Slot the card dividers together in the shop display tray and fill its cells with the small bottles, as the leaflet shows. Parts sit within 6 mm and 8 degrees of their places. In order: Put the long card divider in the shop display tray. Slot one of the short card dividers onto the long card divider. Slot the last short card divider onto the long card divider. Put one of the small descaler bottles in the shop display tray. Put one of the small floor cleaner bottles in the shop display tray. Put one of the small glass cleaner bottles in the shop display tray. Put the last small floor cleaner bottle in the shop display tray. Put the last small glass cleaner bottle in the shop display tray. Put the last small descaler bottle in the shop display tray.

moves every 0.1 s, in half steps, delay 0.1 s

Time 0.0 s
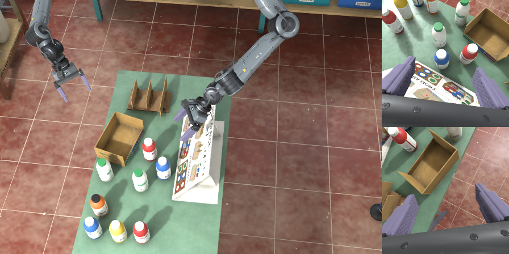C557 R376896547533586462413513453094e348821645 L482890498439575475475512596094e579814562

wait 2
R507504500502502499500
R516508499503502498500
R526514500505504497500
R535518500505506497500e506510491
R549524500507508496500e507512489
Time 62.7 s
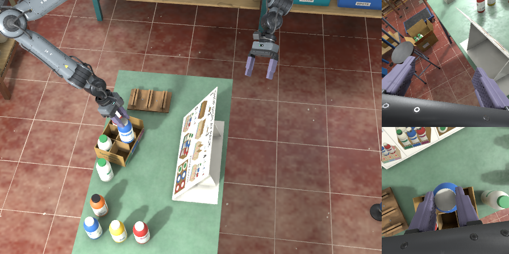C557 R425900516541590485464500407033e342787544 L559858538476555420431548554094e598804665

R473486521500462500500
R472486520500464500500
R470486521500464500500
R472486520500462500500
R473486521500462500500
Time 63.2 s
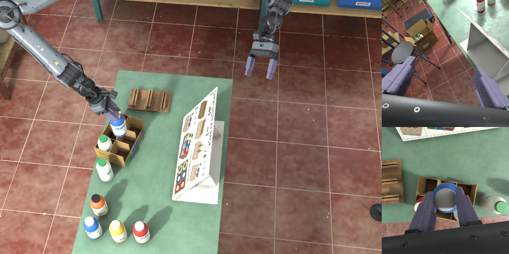C557 R418896522544590500499500400033e338783549 L559858538476555420431548554094e598804665

R471488522500464500500
R470490523500464500500
R471490522500464500500
R473492521500464500500
R474496518500468500500
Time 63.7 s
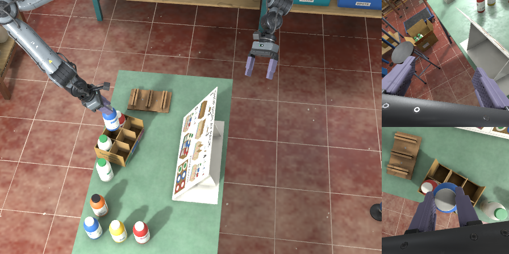C557 R410893528541590515535500406033e336781552 L559858538476555420431548554094e598804665

R483498510500480500500
R495500503
hold
hold
R500510500
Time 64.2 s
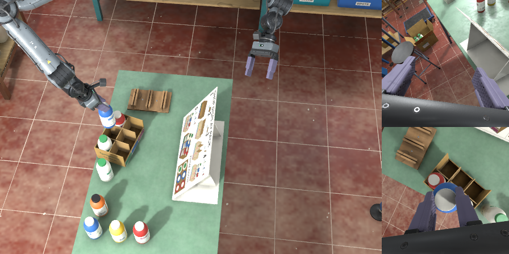C557 R406893531538590521549500413033e336781552 L559858538476555420431548554094e598804665

R502526499
R501548502
R500564500
R498570501
R499568498e530530465
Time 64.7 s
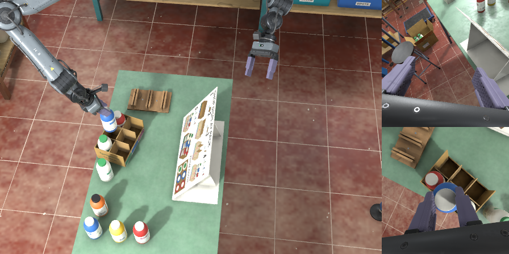C557 R406903531538590522549500413033e339785547 L559858538476555420431548554094e598804665

R500574500
R501580497
R497576502
R498562501
R500540500
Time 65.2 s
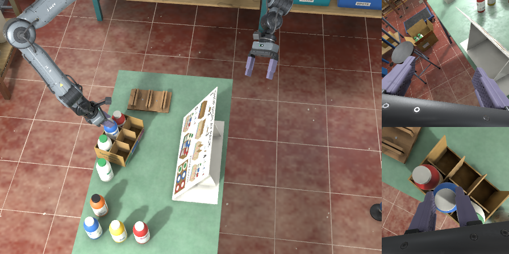C557 R406924531538590522549500413033e349796539 L559859539476555420431548554094e598804665

R500522500
R499508498
hold
hold
R498502501500498500519
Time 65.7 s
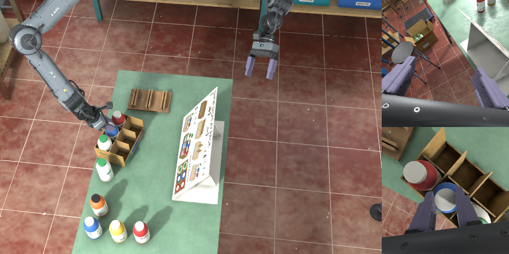C557 R407931531538590522549500413033e352800537 L559858538476555420431548554094e598804665

hold
hold
hold
R500500500
hold
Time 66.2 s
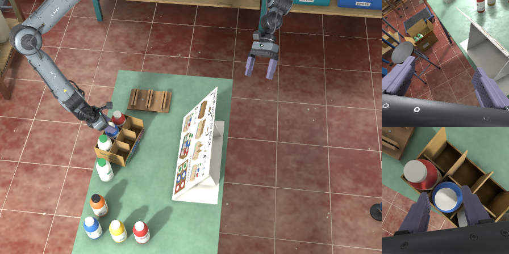C557 R406931531538590522550500413052e352800537 L559858538476555420431548554094e598804665

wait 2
R501478497500502500500
R501460494500504500500
R497462483498516501500
R495474473500530500500
R495484465502534499500
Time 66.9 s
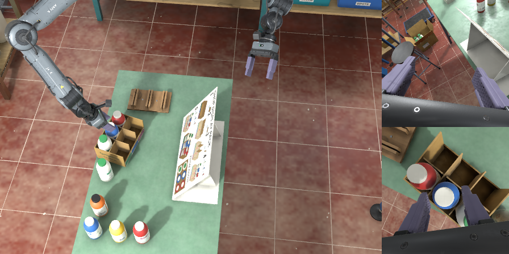C557 R406924529539590519544500410052e348796539 L559858538476555420431548554094e598804665

R495490461500536500500
R494494459500536500500
R495496461500536500500
R495498458500536500500
R494500459500536500500
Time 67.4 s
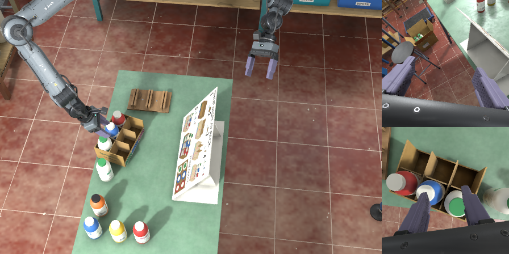C557 R405922518543590505512500401052e345794542 L559858538476555420431548554094e598804665

R494500459498536501500
R492500460498536501500
R494498459499536498500
R494498459499538498500
R492500460500536500500
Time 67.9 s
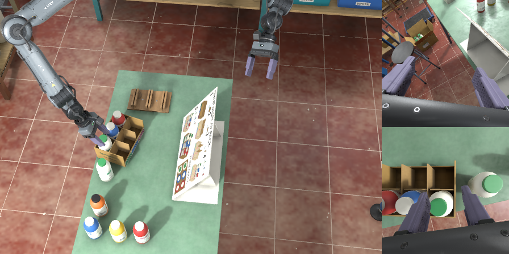C557 R403922508543590492480500402052e345794543 L559858538476555420431548554094e598804665

R493500462500536500500
R495498458498536501500
R494500459500536500500
R494500459500536500500e508500490
R495500461500536500500
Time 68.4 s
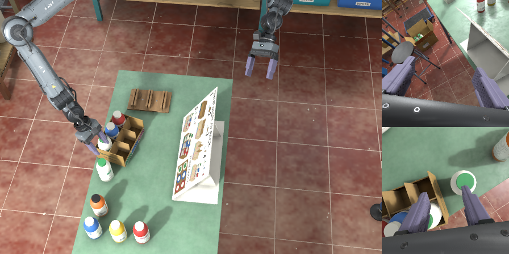C557 R401921497537590477448500415052e345796542 L559858538476555420431548554094e598804665

R495498461498534501500
R493500469500530500500
R496500482500518500500
hold
hold
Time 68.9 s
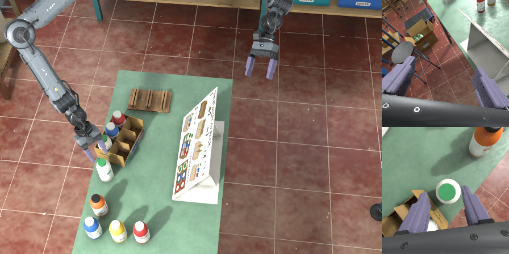C557 R400921487529590467424500435052e347797540 L559858538476555420431548554094e598804665

R502498499
R502502499
R506518494
R508534490
R507538493
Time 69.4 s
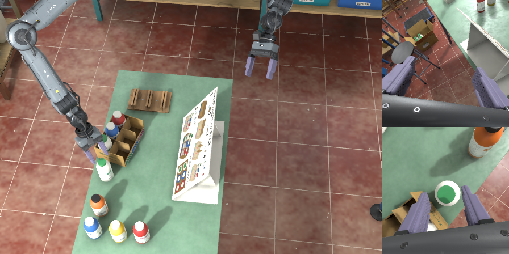C557 R400923486528590466424500435052e349798539 L559859538476555420431548554094e598804665

R502536499
R500528500
R500518500
R498510501
hold
